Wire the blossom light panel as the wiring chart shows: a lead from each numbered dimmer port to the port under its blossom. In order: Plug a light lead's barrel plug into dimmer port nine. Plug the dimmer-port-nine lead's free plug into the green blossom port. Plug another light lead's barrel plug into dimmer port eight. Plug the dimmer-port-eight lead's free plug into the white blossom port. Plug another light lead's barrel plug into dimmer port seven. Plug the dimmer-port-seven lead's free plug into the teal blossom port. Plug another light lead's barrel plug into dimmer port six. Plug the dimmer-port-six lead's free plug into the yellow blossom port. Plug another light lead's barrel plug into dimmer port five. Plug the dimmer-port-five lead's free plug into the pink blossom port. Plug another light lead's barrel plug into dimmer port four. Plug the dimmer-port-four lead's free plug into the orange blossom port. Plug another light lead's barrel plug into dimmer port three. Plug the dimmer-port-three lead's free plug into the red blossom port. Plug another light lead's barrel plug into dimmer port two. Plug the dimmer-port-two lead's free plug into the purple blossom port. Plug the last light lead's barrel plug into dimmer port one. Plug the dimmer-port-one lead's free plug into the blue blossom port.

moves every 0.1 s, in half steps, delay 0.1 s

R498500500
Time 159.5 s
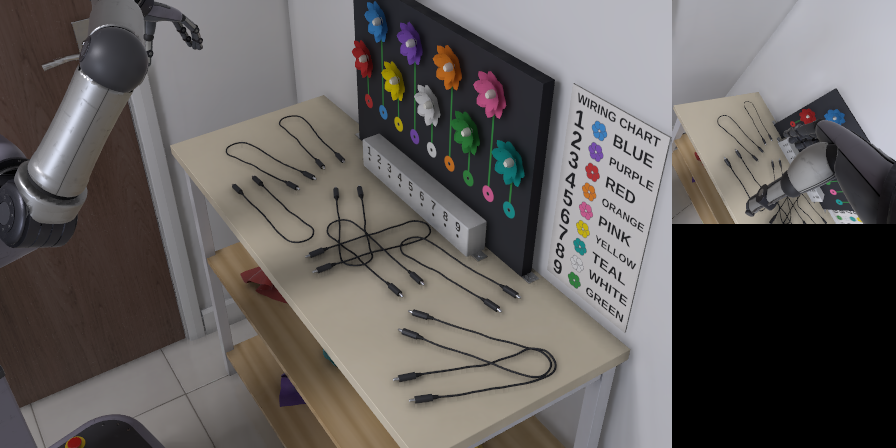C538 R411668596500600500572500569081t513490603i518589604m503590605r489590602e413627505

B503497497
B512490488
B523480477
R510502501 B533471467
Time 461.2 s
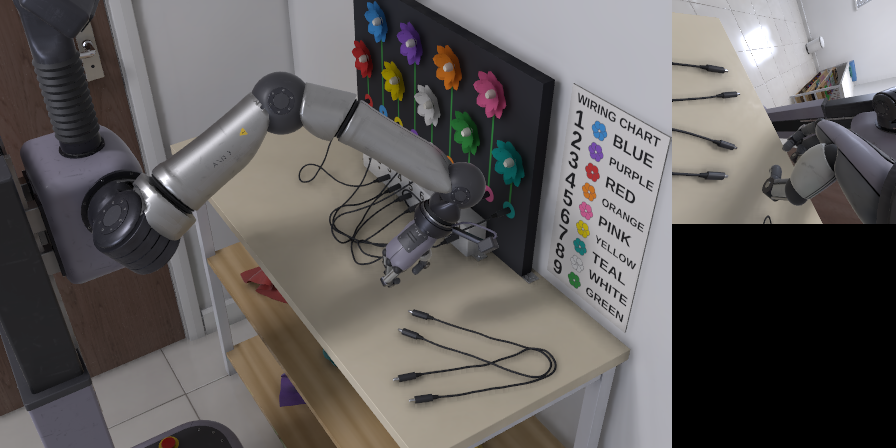C538 R513728495490593534419512443013t514521591i514558592m505536562r492534556e471654511

R511520420507426523500e528578510
R509520420505426524500e522578513
R509520420501426524500e518578514
R511520420497424525500e510578517
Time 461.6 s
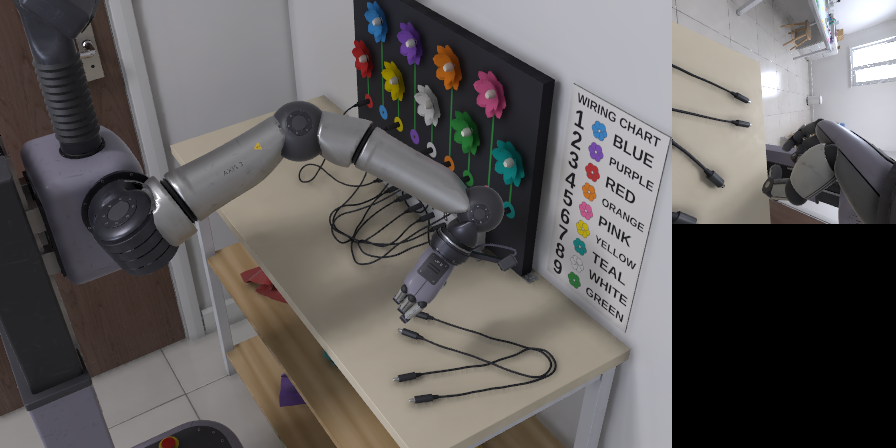C538 R515731480462588527450505414013t514521591i514558592m505536562r492534556e475668513

R511522420495426525500e504578518
R512522424493428523500e497578523
R509528434492436519500e495572523
R507536447492448515500e492564517
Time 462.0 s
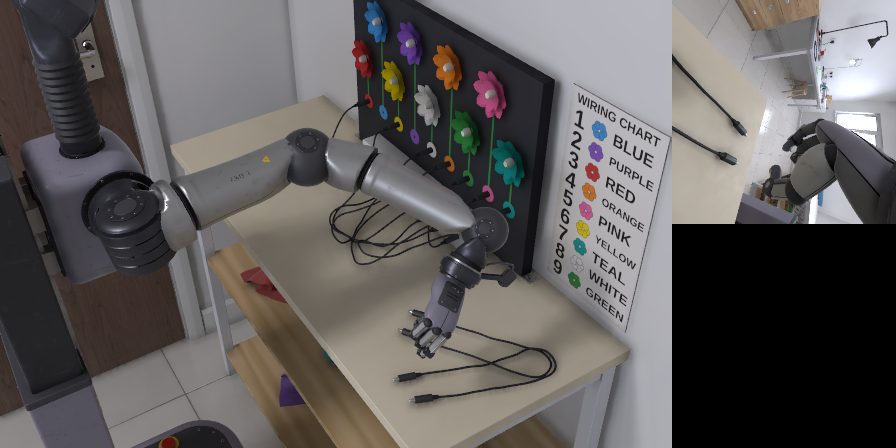C538 R517735466442582504492499400013t514521591i514558592m505536562r492534556e475681516

R503548463493466509500e491564511
R499554478495480505500e493560505
R499552490e496552499
R498540498500496500500e497536496
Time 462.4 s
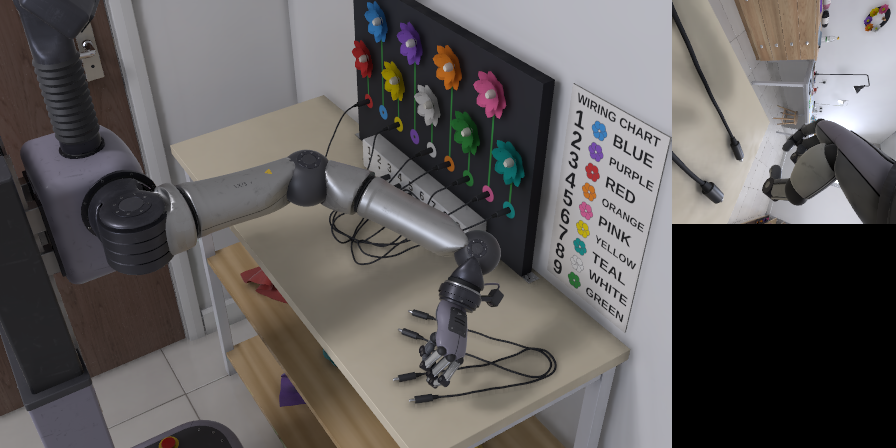C538 R518744459438578489512495401013t514521591i514558592m505536562r492534556e474692517

R498524500e499522496
hold
hold
hold
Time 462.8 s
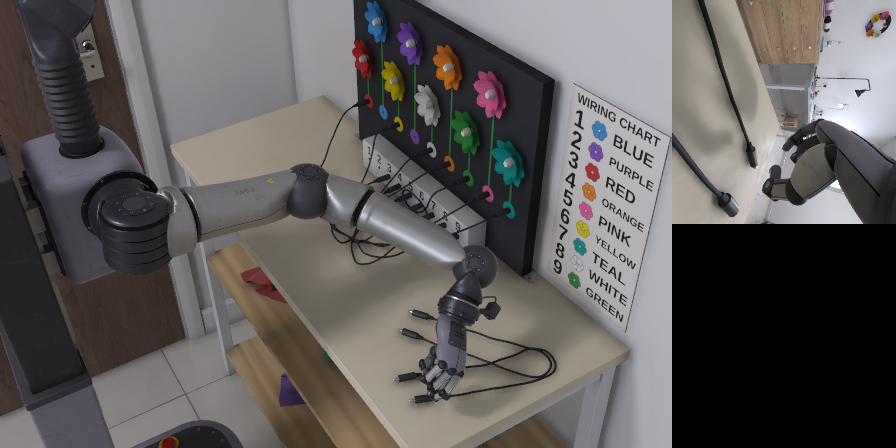C538 R518748459438578488513495401013t514521591i514558592m505536562r492534556e474694517

hold
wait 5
R497512504498502500500
R497528504498506500500
R497540504
